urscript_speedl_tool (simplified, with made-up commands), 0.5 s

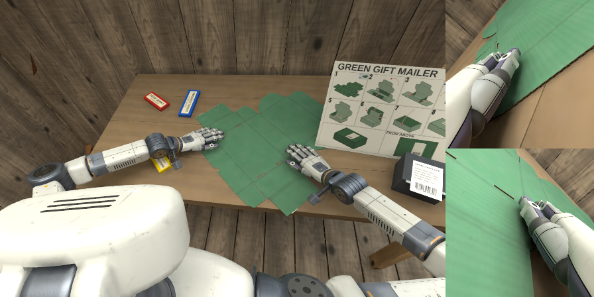R 216 778 449, -14 94 31, -41 -34 85, 30, tips 55 104 74, 27 143 97, 5 154 102, -18 148 95, -40 123 85. L -150 774 570, 25 95 17, -81 31 -50, 29, tips 55 -104 74, 27 -143 97, 4 -153 102, -18 -145 97, -40 -123 85. Base. Camera 1533, -8 80 60, 100 10 0

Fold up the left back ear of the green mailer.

right: speedl(in_tool([0.000, 0.000, 0.000, 0.00, 0.00, 0.00]), a=5)
right: rq_move(217)
right: set_thumb([0.000, 0.000, 0.000])
right: set_index([0.000, 0.000, -0.002])
right: set_middle([0.000, 0.000, 0.000])
right: set_ring([0.000, 0.000, 0.000])
right: set_little([0.000, 0.000, 0.000])
left: speedl(in_tool([0.000, 0.000, 0.000, 0.00, 0.00, 0.00]), a=5)
left: rq_move(216)
left: set_thumb([0.000, 0.000, 0.000])
left: set_index([0.000, 0.000, 0.000])
left: set_middle([0.000, 0.000, 0.000])
left: set_ring([0.000, 0.000, 0.000])
left: set_little([0.000, 0.000, 0.000])
set_base([0.000, 0.000, 0.000])
